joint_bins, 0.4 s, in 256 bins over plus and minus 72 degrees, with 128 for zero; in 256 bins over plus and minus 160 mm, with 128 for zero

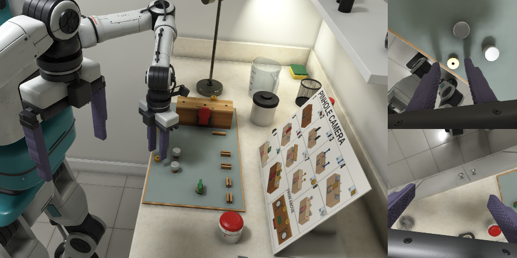R joints 132 48 -87 114 -49 108 -90, 312 -195 332, 0 0 -100, 29 96 0, 128. L joints 99 45 -106 124 90 -78 -47, 363 165 49, 0 0 -100, 83 -56 0, 42. Torso joints 364. Base. Camera 612 -649 789, -14 79 -60, 97 23 8

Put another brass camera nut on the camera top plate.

128 128 128 128 128 128 128 255 125 127 125 127 123 131 129 85 127 128 128 128
